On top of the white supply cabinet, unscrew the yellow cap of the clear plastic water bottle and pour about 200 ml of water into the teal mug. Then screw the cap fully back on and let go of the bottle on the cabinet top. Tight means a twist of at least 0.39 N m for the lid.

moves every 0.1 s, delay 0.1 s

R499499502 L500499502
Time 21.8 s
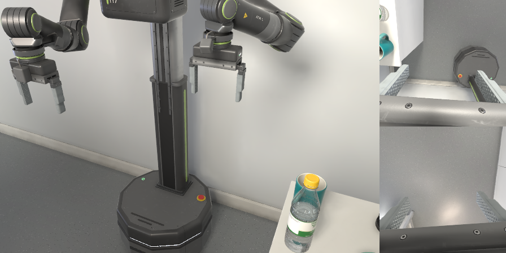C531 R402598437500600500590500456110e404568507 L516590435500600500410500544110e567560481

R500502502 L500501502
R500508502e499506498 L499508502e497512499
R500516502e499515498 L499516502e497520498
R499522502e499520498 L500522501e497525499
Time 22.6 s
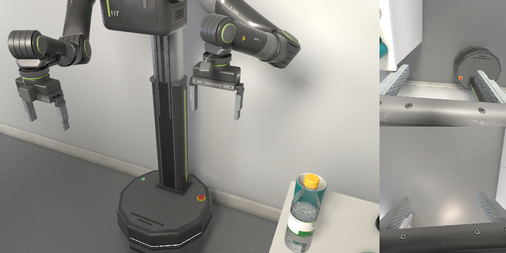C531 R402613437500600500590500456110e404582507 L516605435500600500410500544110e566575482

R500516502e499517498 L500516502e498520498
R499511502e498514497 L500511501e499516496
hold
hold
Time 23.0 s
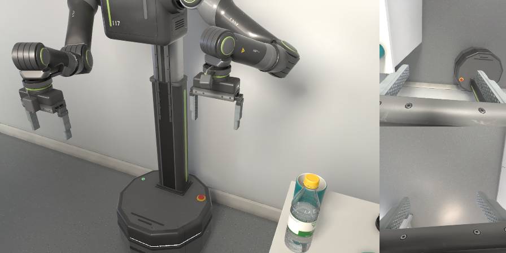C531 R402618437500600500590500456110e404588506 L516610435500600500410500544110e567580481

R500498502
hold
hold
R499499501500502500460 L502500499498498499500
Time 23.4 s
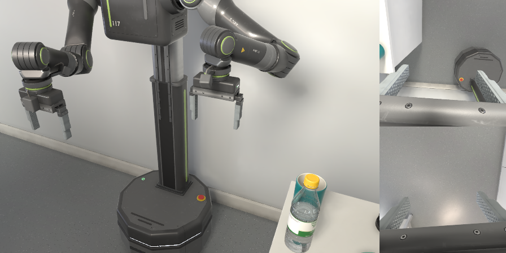C531 R402618437500600500590500456110e404588506 L516610435500600500410500544110e567580481

R499498499500506500460 L505500496496496499500
R498497497499510500460 L510500492494493498500
R498496496499514500460 L515501488491491496500
R498495495500516500469 L517502485489489496500
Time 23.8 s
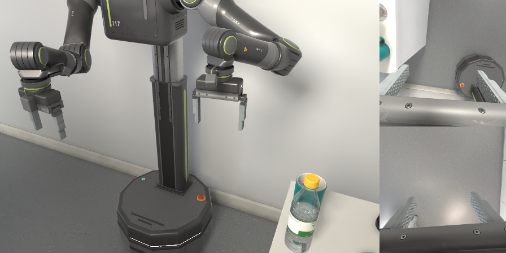C531 R402617435500600500583500444074e403586505 L520611431504600491406507534110e569578483

R497494494500518501500 L518502483488488496500
R496494495500519501500 L520501483488487495500
R496495495499519500500 L520501484488487495500
R497495495499518500500 L520501484488487495500
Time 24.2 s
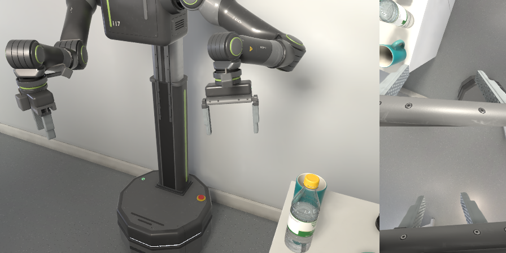C531 R401615432499600500563501422057e401582503 L529612423514596475402518513110e572577486

R497494495500518500500 L519501483488488495500
R497493495499519500500 L519501484488488495500
R497494496499519500500 L519501485488487496500
R496494496500518500500 L516502486488487496500
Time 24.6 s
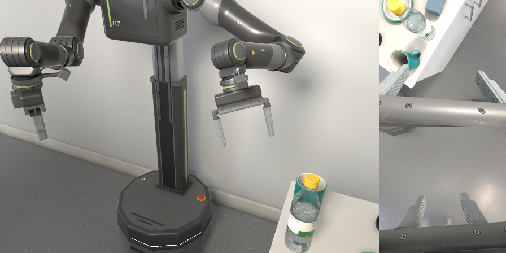C531 R400612429499600500538500408057e400578500 L538613415527589463404525490110e572579488

R496494496500518500500 L513504487488488495500
R497494496499519500500 L508507488488488495500
R497494497499519500500 L504509490487487495500
R496493497500518500500 L502509492487487495500
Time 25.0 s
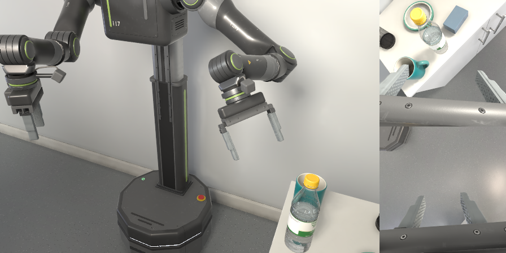C531 R398610426499600500510500401057e398573498 L542616409541579454410527467110e565591489

R496494497500518499500 L502509493488487495500
R497494497499518499500 L503509492488487495500
R497494498499518500500 L502509492488487495500
R497493498500519500500 L502509493488487495500
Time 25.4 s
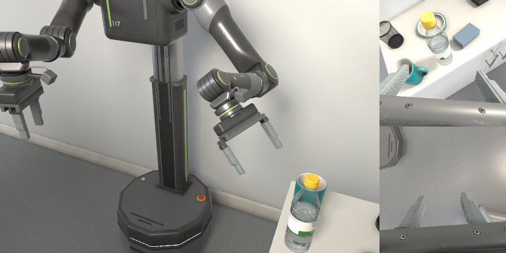C531 R397608424499600500482500402057e397569496 L543621405556567450421525445110e553603490

R497493498500519500500 L502509494488487495500
R497493498499518500500 L502509494488488495500
R497494499499518500500 L502509494488488495500
R496493499500519499500 L502509494488487495500
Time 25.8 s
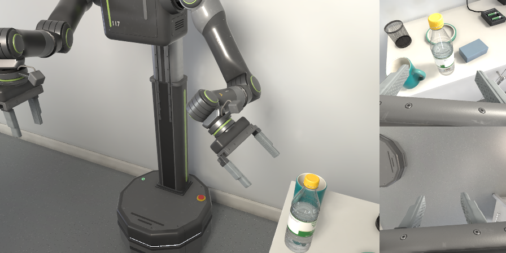C531 R396605422499600500455499411057e396564495 L544626401570553452435519427110e541611491

R496493499500518499500 L501509494488487495500
R496494499500517500500 L501510494488488495500
R498495500500515500500 L501509495488488495500
R499495502500511500500 L500508496489489496500
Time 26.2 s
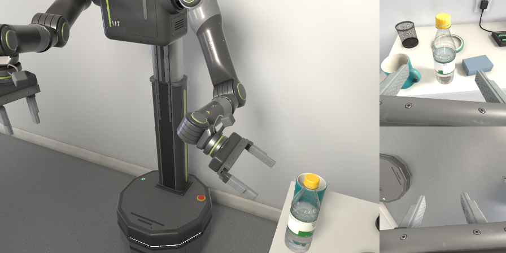C531 R394603420500600500433500426057e395559493 L545631398582539459452509413110e529614488

R499496502499507500500 L500507497490491496500
R499498503 L500504498493493497500
L499502499496496498500
R500499504500500500500 L499501501498498499500
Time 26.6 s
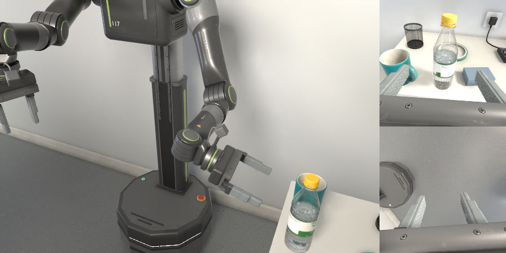C531 R394602420500600500429500430057e394559493 L545633396588531464462501407110e523614485

R500499504
L500498501
hold
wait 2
L500498502
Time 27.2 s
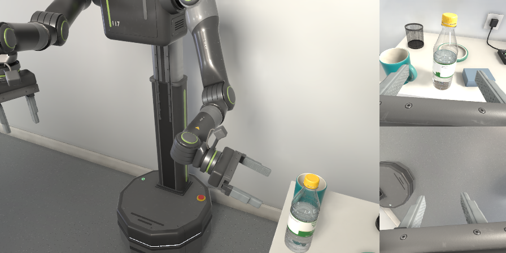C531 R394602420500600500428500430057e394559493 L545634396588531465463500407110e523614485

L500497503
hold
hold
L504503499
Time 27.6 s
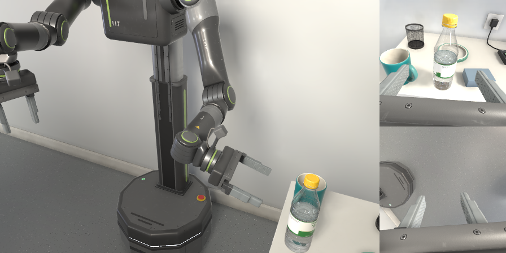C531 R394602420500600500428500430057e394559493 L545633397588531465463500407110e523614485

L510508495
L518514490
L525519486499500501500
L530521485
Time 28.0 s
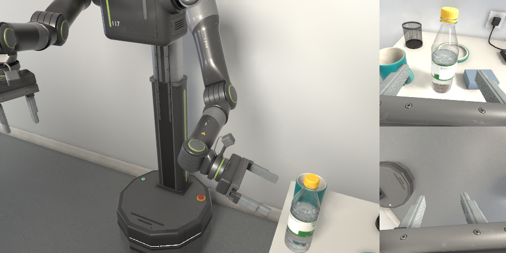C531 R394602420500600500428500430057e394559493 L553640392588531465463500407110e524611481

L531520486
L531517488
L529514490500501500495
L524510493
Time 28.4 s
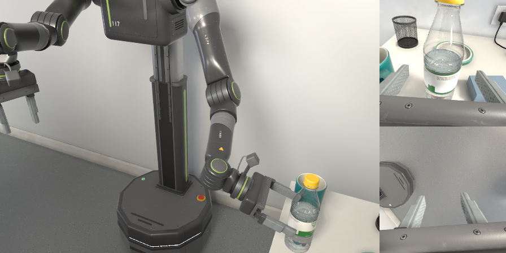C531 R394602420500600500428500430057e394559493 L567648385588531464463500407110e525605474

L518506496
L511503498500500501500
L506500500500500501495
L502498501500500500500
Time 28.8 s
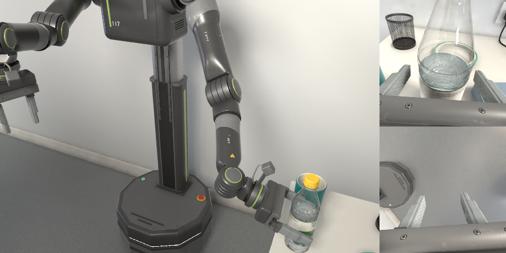C531 R394602420500600500428500430057e394559493 L572651383588531464463499407101e524602470

L500498503500500500495
hold
L499497503500500500495
hold
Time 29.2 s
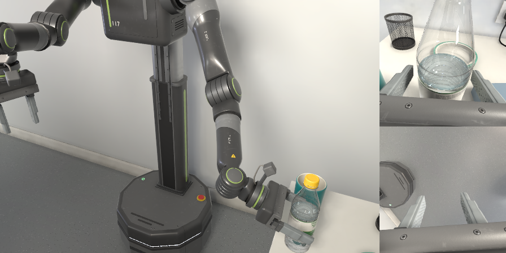C531 R394602420500600500428500430057e394559493 L573651383588531464463500407091e524602470

L499497503500500500495
hold
L500498503499500500495
hold
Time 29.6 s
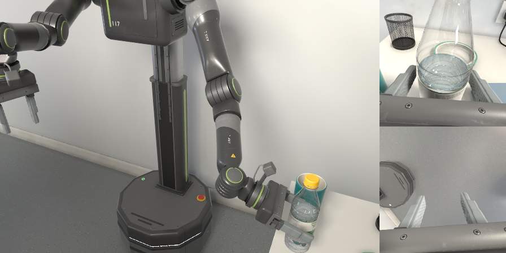C531 R394602420500600500428500430057e394559493 L573651383588531464463499407081e524602470

L499497503500500500495
L499497502
L500498503500500500495
hold
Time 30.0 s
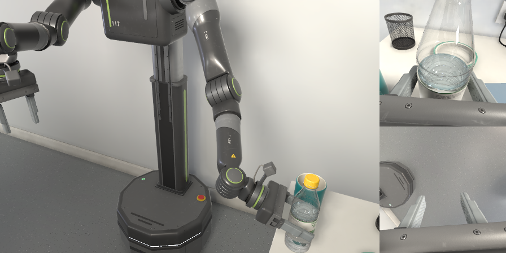C531 R394602420500600500428500430057e394559493 L573651383588531464463499407071e524602470

L500497503500500500495
hold
L499497503500500500495
hold
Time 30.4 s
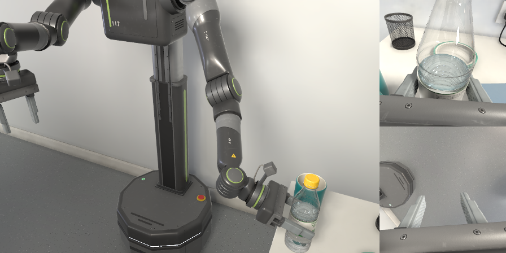C531 R394602420500600500428500430057e394559493 L573651383588532464463500407062e525602470

L499497503500500500495
hold
L499498503500500500495
hold
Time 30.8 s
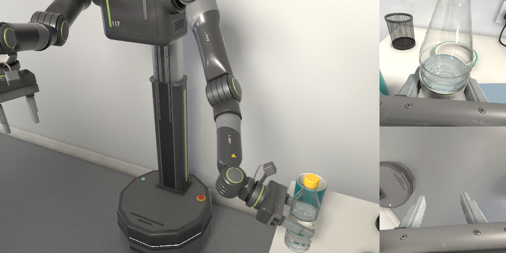C531 R394602420500600500428500430057e394559493 L573651383588532464463500407057e525602470

L499497502500500500495
L500492502
L500485502499500500495
L500477503
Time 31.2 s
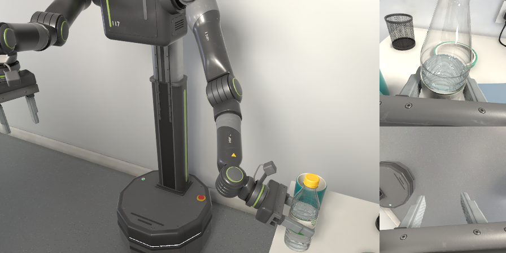C531 R394602420500600500428500430057e394559493 L573649383588532464463499407056e526603471

L499472503500500499505
L500475503
L500483502
L499491502
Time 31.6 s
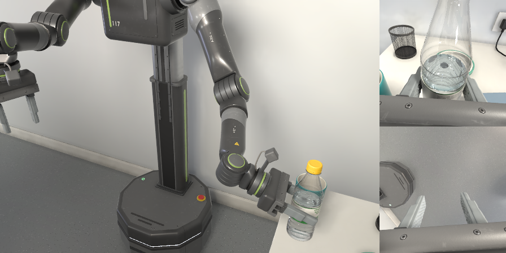C531 R394602420500600500428500430057e394559493 L573640383588531464463500407056e531603474

hold
hold
hold
hold
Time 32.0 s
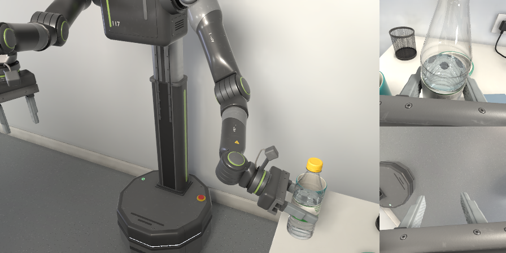C531 R394602420500600500428500430057e394559493 L573640383588531464463500407056e532603474

hold
hold
hold
hold
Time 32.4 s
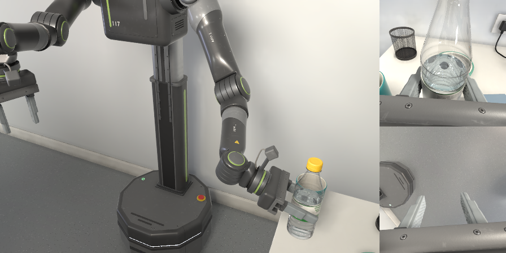C531 R394602420500600500428500430057e394559493 L573640383588531464463500407056e532603474

L492497503499502500500
L483497503499505500500
L471498504500510500500
L460499506500514500500
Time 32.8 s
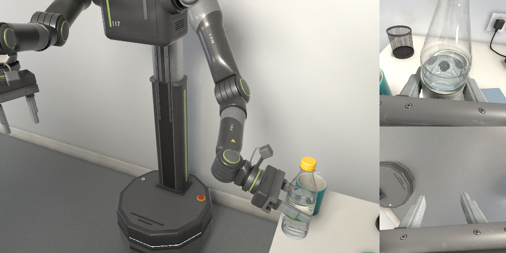C531 R394602420500600500428500430057e394559493 L565640384585531457455500411056e532607479

L453499508500516500500
L448498508500518500500
L447498508500518499500
L446499508499518499500
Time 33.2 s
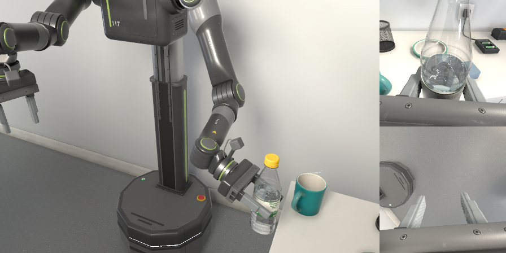C531 R394602420500600500428500430057e394559493 L543640387571531437433500426056e529616491

L446499508499519500500
L446499509500519500500
L446499509500518500500
L445499508500518500500
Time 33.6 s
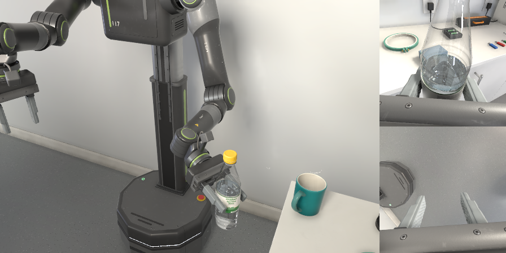C531 R394602420500600500428500430057e394559493 L519640390550531419415500447056e523622502

L445500509500519500500
L444499509500519500500
L444499510500519500500
L445499510500519500500
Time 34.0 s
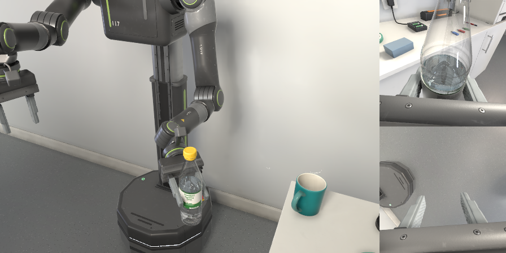C531 R394602420500600500428500430057e394558493 L495641394526531409404500473056e514626510

L445499510500519500500
L444499510500518500500
L444500511500519500500
L444500512500519500500
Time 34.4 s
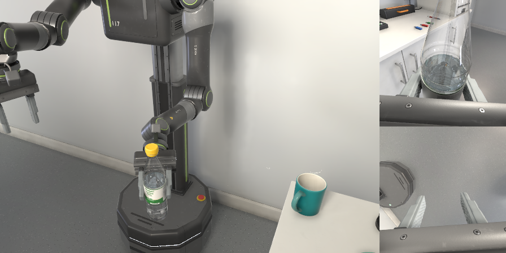C531 R394602420500600500428500430057e394558493 L471641398499531405400500501056e505627516

L444500512500519501500
L444500512500519501500
L444499512500519500500
L443499512500519500500
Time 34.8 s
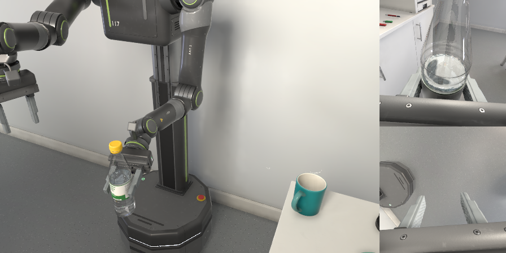C531 R394602420500600500428500430057e395558493 L446642403473531409404500529056e496627518

L444499513500519500500
L444499513500519500500
L445499513500519500505
L444499514500519501500
